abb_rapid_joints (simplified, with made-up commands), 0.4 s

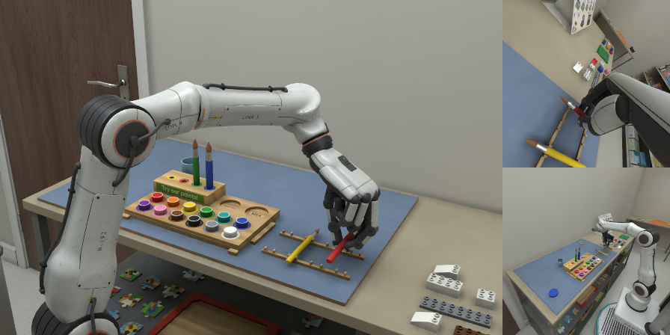R joints 25 12 90 -66 92 49, 494 -350 67, -17 3 -98, -11 -99 -1, 8, tips 21 51 177, 33 81 178, 9 81 178, -14 58 83, -30 58 75. Torso joints 307. Base. Camera -509 -579 677, 84 37 -41, 41 -91 1
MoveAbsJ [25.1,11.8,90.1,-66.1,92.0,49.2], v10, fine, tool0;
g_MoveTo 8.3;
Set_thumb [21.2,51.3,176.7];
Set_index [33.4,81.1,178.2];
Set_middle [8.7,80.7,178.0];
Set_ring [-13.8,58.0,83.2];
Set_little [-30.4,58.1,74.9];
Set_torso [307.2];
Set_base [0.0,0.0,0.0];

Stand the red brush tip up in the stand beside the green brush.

MoveAbsJ [14.8,1.0,99.0,-68.7,93.9,65.8], v300, fine, tool0;
g_MoveTo 0.0;
Set_thumb [23.1,70.2,170.0];
Set_index [31.8,72.4,175.2];
Set_middle [8.1,71.2,174.0];
Set_ring [-14.1,60.4,79.3];
Set_little [-30.4,59.1,71.9];
Set_base [0.1,0.0,0.0];
